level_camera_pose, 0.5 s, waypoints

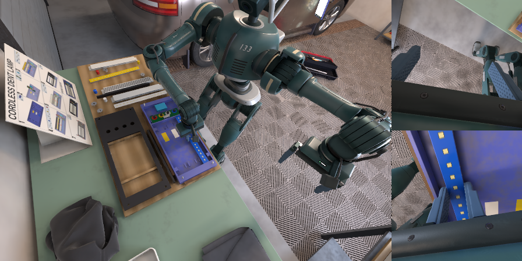R 63 702 446, 13 99 6, -86 14 -49, 25. L 364 463 193, 0 100 0, -70 0 72, 110. Base. Camera 1564, 10 82 57, 99 -12 0
R516675362513599506414514451025 L591616298500600500430500572110 B500500500

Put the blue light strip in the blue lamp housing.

R515676361504600501413504451000
